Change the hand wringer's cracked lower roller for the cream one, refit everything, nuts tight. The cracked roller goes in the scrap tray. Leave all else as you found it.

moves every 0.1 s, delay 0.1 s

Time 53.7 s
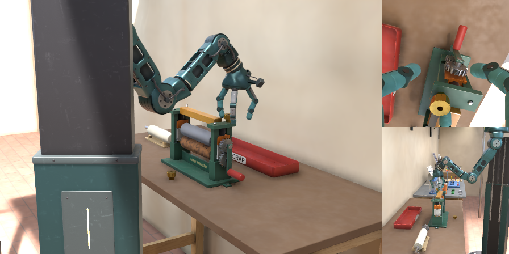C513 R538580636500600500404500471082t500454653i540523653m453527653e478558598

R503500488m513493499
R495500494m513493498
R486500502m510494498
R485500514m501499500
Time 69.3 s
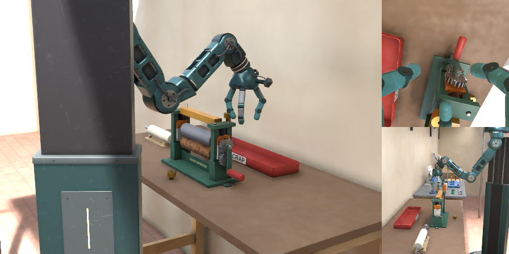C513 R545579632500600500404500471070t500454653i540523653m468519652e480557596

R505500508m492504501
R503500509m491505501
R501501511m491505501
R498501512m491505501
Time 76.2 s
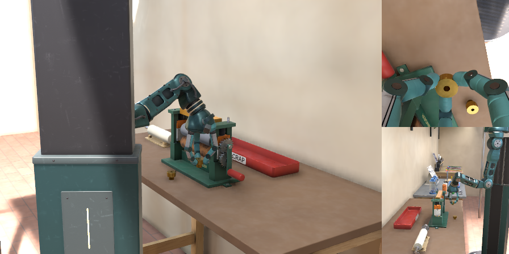C513 R509615621499600498406500534022t500482653i518510653m483510652e449570580

R494536497500510500500i479485487
R497525499501506500500t501518491i479485487m519490490
R499515500t501518491i479485487m519490490
R499507500t501518491i479485487m519490490
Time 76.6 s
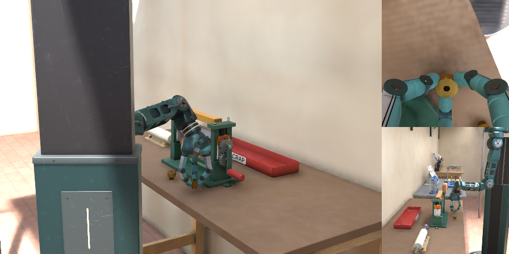C513 R506630620500600499412500548022t500482653i518510653m483510652e448570578

R500502500t501518491i479485487m519490490
Rt501518491i479485487m519490490
Rt501518491i479485487m519490490
Rt500500498i497497497m500500498
Rt500495498i504502499m496502499
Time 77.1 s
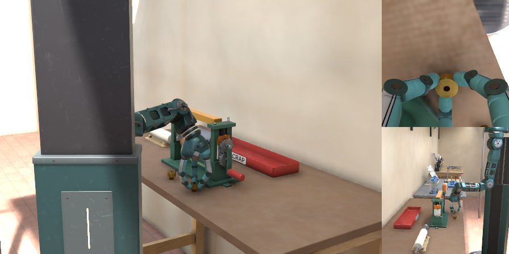C513 R506632620500600499412500548022t500482653i518510653m483510652e448570578

Rt500495498m496502499
Rt500495498i504502499m496502499
Rt500492500i506503500m494503500
Rt500490501i506504501m493504501
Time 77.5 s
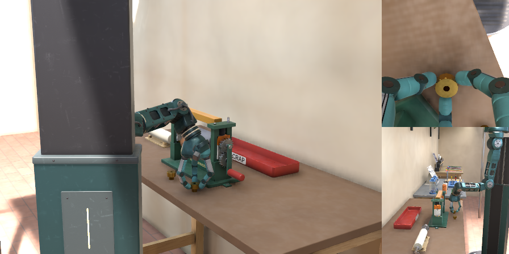C513 R506632620500600499412500548032t500476651i522513652m479512651e448570578

Rt500493502m495503502
Ri502501501
Rt500500501
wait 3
R500486500t500498500i502501500m498501500
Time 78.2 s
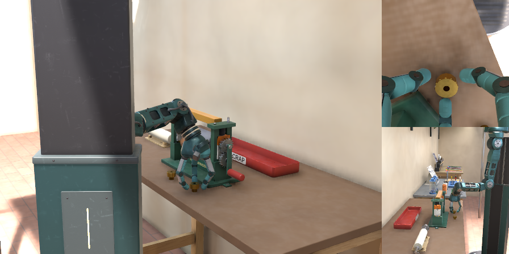C513 R506632620500600499412500548046t500469653i527515653m473516653e448570578

R499470502500498500500t500492500i507504500m494504500
R493459509500495500500t500487500i512507500m489506500
R487454516500492499500t500483500i515509500m485508500
R484452521500490499500t500482500i516509500m484509500
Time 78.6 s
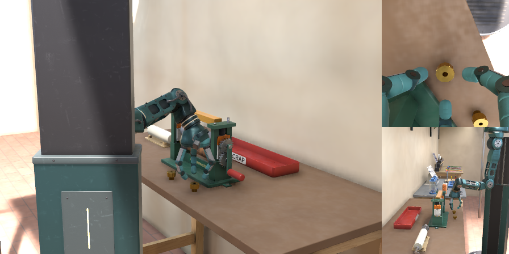C513 R504621621500600499411500545058t500462653i532518653m468519653e448570578

R483453524501488499500t500482500i517510500m483510500
R483454526501485499500t500486500m487507500
R485453526500483499500i508505499
R490453527500480500500
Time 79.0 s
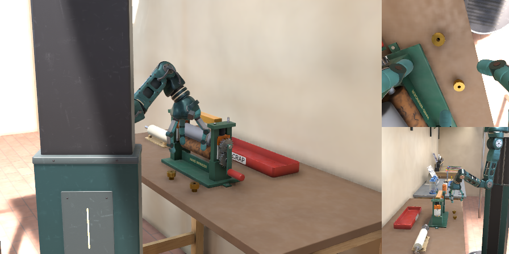C513 R497600632503600501404502528101t500441653i551529653m449529653e449569584

R497455530500476500500
R506461535499474501500
R515469541499473501500
R523479545499474501500
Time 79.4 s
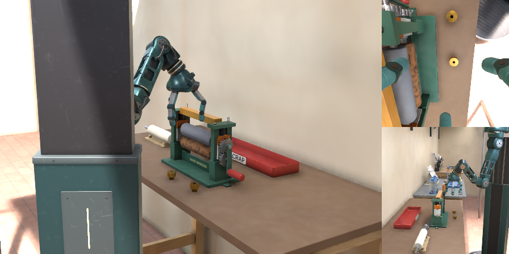C513 R496581645503600501400503494108t500437653i554531652m446531653e454565597

R527489546499476502500
R526499542500479502500
R522508534501482501500
R513516520501488500500
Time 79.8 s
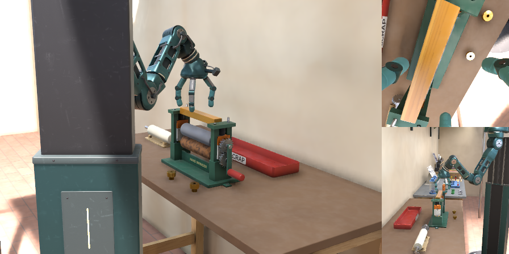C513 R506575664500600499409500458108t500437653i554531652m446531653e464557611

R505522507501495500500
R501522500501498500500
R500516499
R500509499
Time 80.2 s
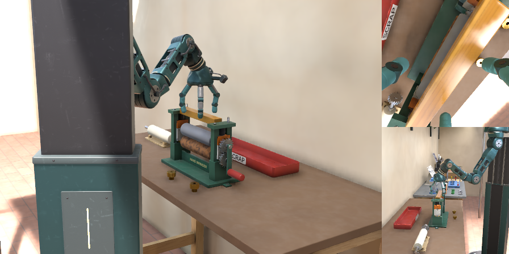C513 R510583670500600500415499448108t500437653i554531652m446531653e465557611

hold
hold
hold
Rt500514500i491495500m509495500
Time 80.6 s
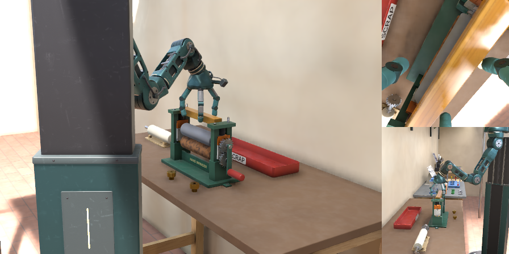C513 R510585669500600500415500448108t500437653i554531652m446531653e465558609

Rt500536500i478487500m522487500
Rt500531503
Rt500529500
Rt500529496i492496500m507496499
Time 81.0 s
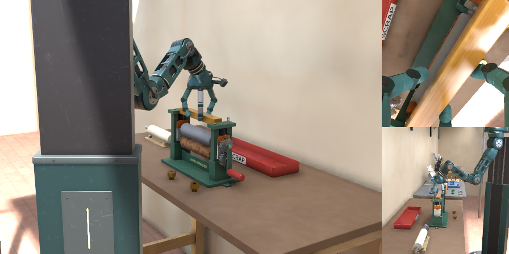C513 R510585669500600500415500448060t500468655i536521653m464521653e465558609

R500500501t500528493i492495499m507496498
Rt500533489i490494499m509495498
Rt500536484i487493498m511494497
Ri485491496m513492495
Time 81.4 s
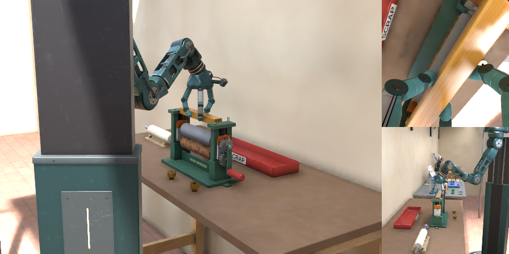C513 R510585669500600500415500448052t500478657i535520654m465520653e465558610

Ri482490494m516491494
R500501500i480489492m518490493
hold
R501500500
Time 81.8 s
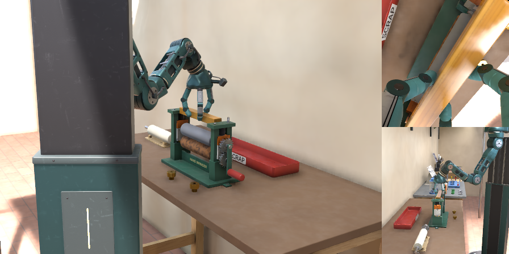C513 R510585669501600500415501448051t500478657i534520653m466520653e464558609

R501494500
R501487500
R500482501
R500479500
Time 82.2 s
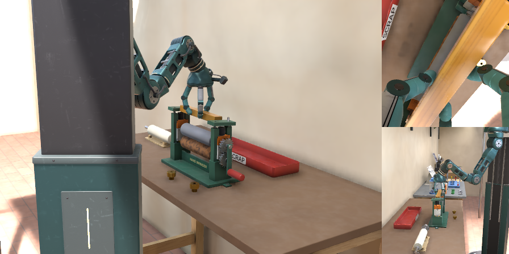C513 R510582669500600500415500448050t500477657i533519652m467519652e465557610

R500480500
R500481500
R500488500
R500495500
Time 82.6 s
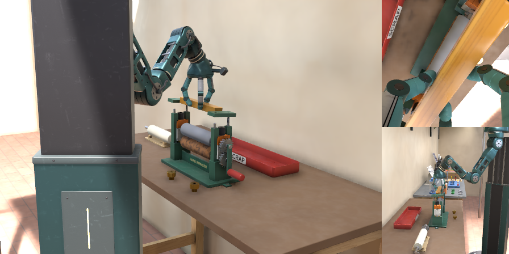C513 R510575670500600500415500448049t500477657i533519652m467519652e467555613

hold
hold
R499498499
hold
hold
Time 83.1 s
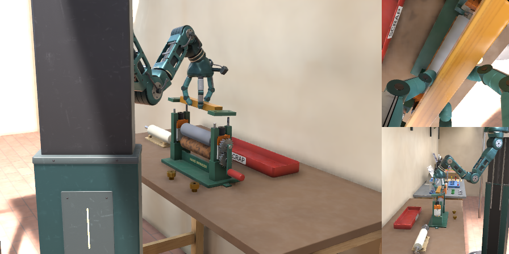C513 R510575670500600500415500448049t500477657i533519652m467519652e467554613

R499498499
hold
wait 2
R507492495500503500500
R517488489500506499500
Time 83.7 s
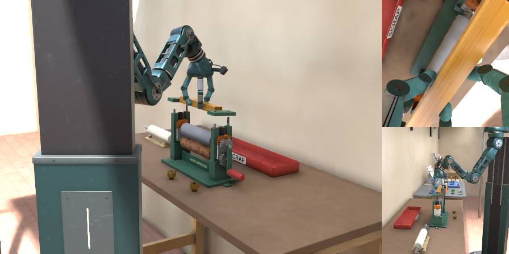C513 R509575669500600500415500448049t500477657i533519652m467519652e467555613

R530489480500508499500
R539494472500510499500
R543499469500511499500
R543504468499511499500
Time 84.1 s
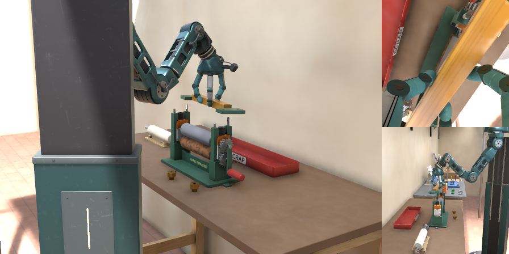C513 R521572662501600500409501458049t500477657i533519652m467519652e473553612

R541511468499513498500
R537517469500515498500
R532525469500518498500
R526532469499520497500
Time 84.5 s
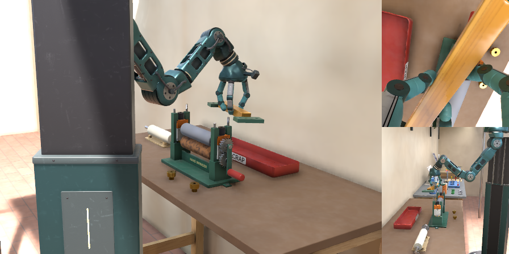C513 R539577648502600499403502477049t500477657i533519652m467519652e479553606

R520538469499521497500
R515540470500521497500
R512541470500520498500
R511541470500519498500
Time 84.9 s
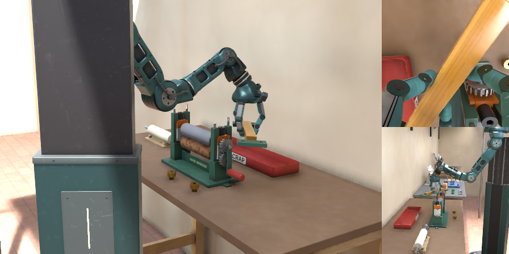C513 R549593634505600497400505507049t500477657i533519652m467519652e479556599

R510541468500518498500
R509540468500517498500
R509541468500516498500
R509540469500516498500
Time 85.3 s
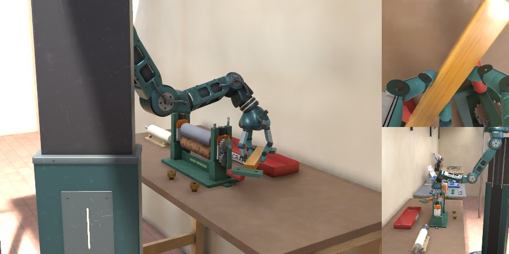C513 R554612621506600496406507534049t500477657i533519652m467519652e478559594

R507538474500515499500
R505534481500512499500
R502525490500507499500
R501514498
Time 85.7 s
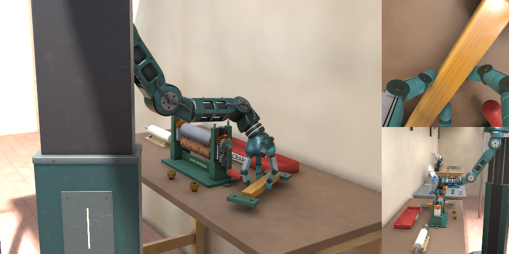C513 R558629609506600495416508554049t500477657i533519652m467519652e482557592

R500505501
R499500501
R499498500
hold
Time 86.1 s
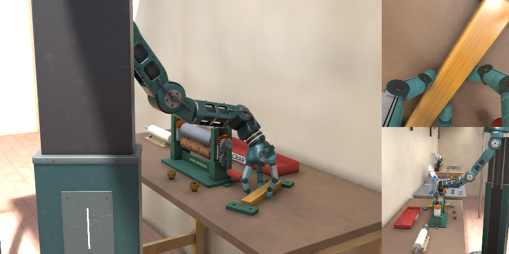C513 R558634609507600495417508555049t500477657i533519652m467519652e484556593

Rt500517492i510506500m490506500
Rt500484498i527516499m473516499
Rt500485494i530517499m470517499
Rt500485494i530517496m470517496
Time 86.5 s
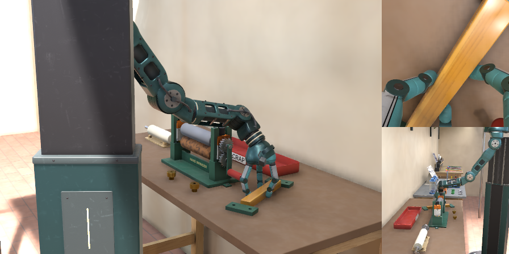C513 R558634609507600495417508555061t500478656i541524653m459524652e484556592

R499502500t500482496i510506498m490506498
R499502500t500493500i496497500m504497500
Rt500499502i489493502m511493502
Rt500506502i490494502m510494502
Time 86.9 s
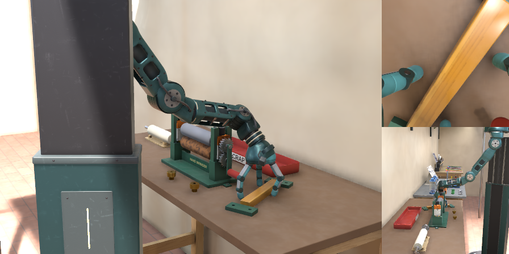C513 R558634609507600495417508555111t500456651i564537651m436537650e484556593

Rt500506500
hold
Rt500502500
hold
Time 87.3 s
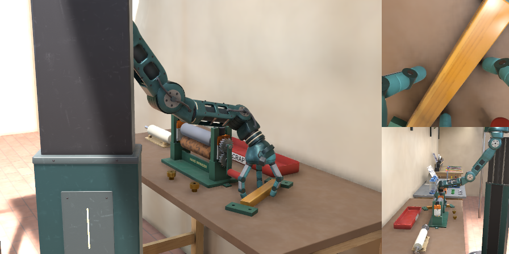C513 R558634609507600495417508555092t500462652i554531653m446531652e484556593

hold
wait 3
R501500501
hold
hold
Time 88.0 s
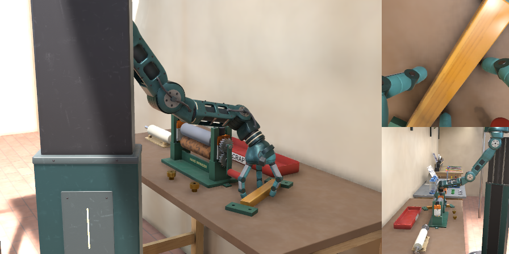C513 R558634609507600495417508555091t500463653i554531653m446531652e484556593

hold
R499487499t500504500i498499500m503498500
R499474499i493496500m508496500
R500463500t500503500i490494500m511494500
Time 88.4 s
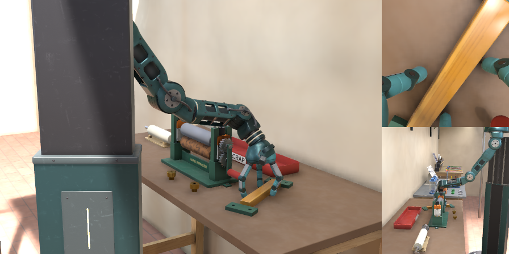C513 R558632609507600495417508555090t500464653i554531653m446531652e483556592

R499457501500499500500i490494500m511494500
R494454504501492501500i490494500m511494500
R488457508502485503500i490494500m510494500
R480459513503479504500i490494500m510494500
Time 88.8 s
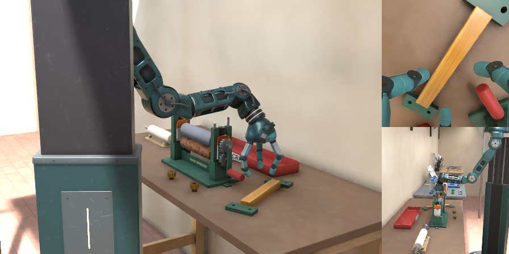C513 R557614610507600496414508551071t500467653i543525653m458524652e479559590

R474460517504476505500i489494500m510494500
R473460518504477504500t500504499i496498499m504498499
R473459518503480503500t500513496i486492496m513492496
R473462521502484503500t500499500i497498500m502499500
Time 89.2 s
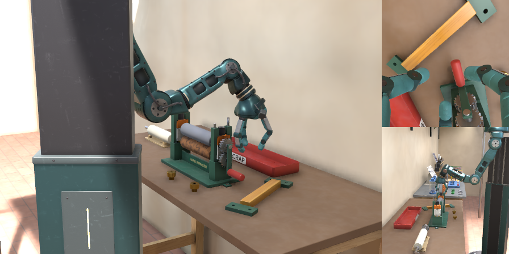C513 R547596616502600503402501521054t500467653i532518653m469518652e474562589

R473467527502487503500t500496501
R474479534502491503500
R476491539501495502500
R481502533500497501500
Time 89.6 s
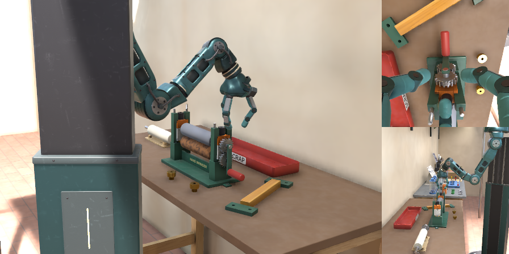C513 R535582628498600506400498501048t500468652i528516652m472516652e474561593

R488509522
R495508510501499501500
hold
hold
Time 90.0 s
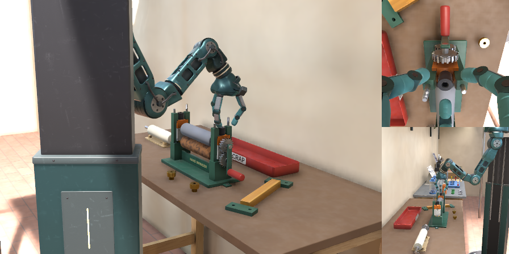C513 R529584638496600506400497498049t500467653i529516652m471517652e471561597

hold
Rt500507500i493496500m494504500
hold
hold
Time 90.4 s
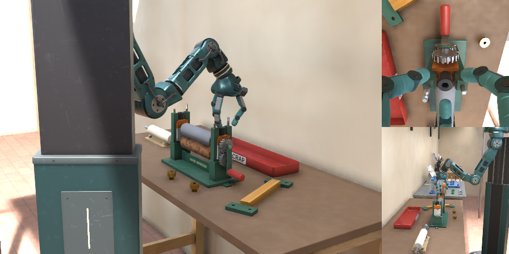C513 R529584638496600506400496498049t500468653i528516653m470517652e471561597

Rt500503500
R500500500
hold
hold
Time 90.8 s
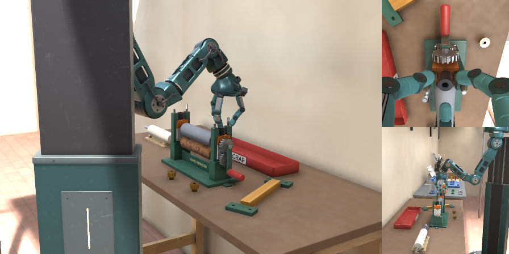C513 R529584638496600506400496498044t500475653i522513652m465520652e471561597

hold
hold
R500506500
R500514500
R500521500
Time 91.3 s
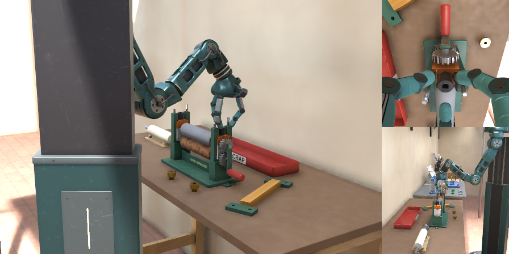C513 R529586638496600506400496498044t500475653i522513652m465520652e471561597

R500523500
R500519500500500499500
R499514500
R499508501
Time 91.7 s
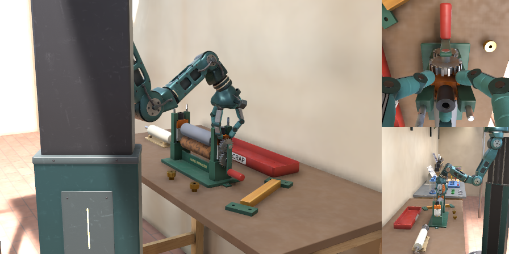C513 R529595638496600506400497498044t500475653i522513652m465520652e468563594

R499503502
R499501502
Ri501500500
R499500501
Rt500499499
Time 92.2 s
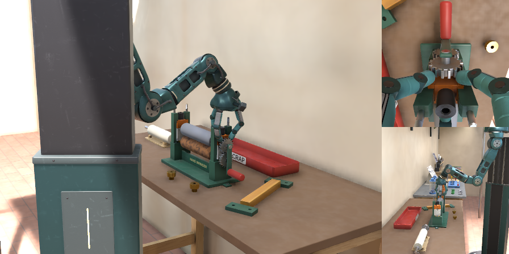C513 R529596638497600506400497498044t500475653i522513652m465520652e467563594

Rm510494500
Rm509495501
Rm509495501
Rt500501500i499500500m509495501
Rt500503501
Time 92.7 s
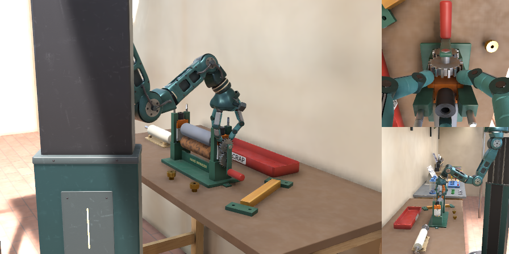C513 R529596639497600506400497498041t500473652i523513652m470517654e467563594

Rt500504501i498499500m510494499
Rt500504501m511494498
hold
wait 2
R499490500
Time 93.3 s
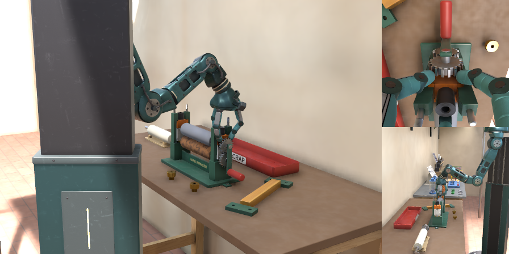C513 R529596639497600506400497498040t500474654i523513653m471517656e467563594

R499477500
R500465501
R500459501
R500458500
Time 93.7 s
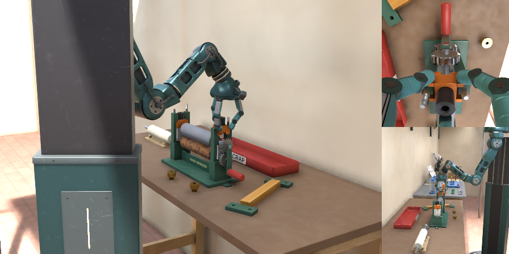C513 R529585639497600506400497498040t500474654i523513653m471517656e470562596

R499463499
R498473492500502501500
R497485482500504501500
R495502470499505500500
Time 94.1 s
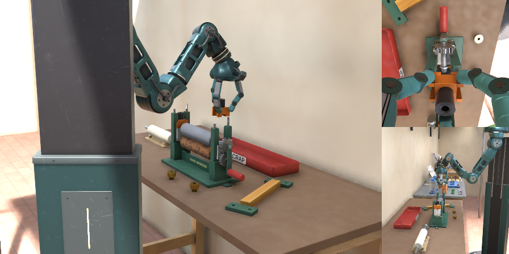C513 R528571637497600507400497500040t500474654i523513653m471517656e475558601

R492518463499505500500
R492532464500506500500
R493542470500506500500
R494548476500506500500
